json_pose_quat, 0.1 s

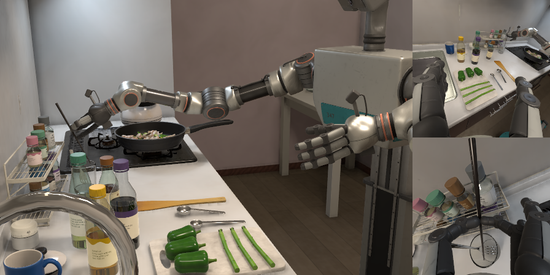R 862 -567 208, 84 -27 -47, -43 -86 -29, 0, tips 0 -11 129, 23 79 145, 0 6 131, -23 79 145. L 521 267 320, 64 -71 -29, -71 -69 11, 126, tips 0 76 145, 23 -74 147, 0 -74 147, -23 -74 147. Base. Camera 1205 1059 621, -45 -85 -27, -88 48 -2
{"right": {"position": [0.862, -0.567, 0.208], "rotation": [0.007, -0.814, 0.268, -0.515], "gripper": 0.000, "thumb": [0.000, -0.011, 0.129], "index": [0.023, 0.079, 0.145], "middle": [0.000, 0.006, 0.131], "ring": [-0.023, 0.079, 0.145]}, "left": {"position": [0.521, 0.267, 0.320], "rotation": [0.275, 0.751, -0.281, 0.531], "gripper": 0.126, "thumb": [0.000, 0.076, 0.145], "index": [0.023, -0.074, 0.147], "middle": [0.000, -0.074, 0.147], "ring": [-0.023, -0.074, 0.147]}, "base": [0.000, 0.000, 0.000]}

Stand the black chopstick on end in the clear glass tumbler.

{"right": {"position": [0.862, -0.567, 0.171], "rotation": [0.006, -0.815, 0.265, -0.515], "thumb": [0.000, -0.004, 0.125], "index": [0.023, 0.078, 0.145], "middle": [0.000, -0.007, 0.123], "ring": [-0.023, 0.078, 0.145]}}
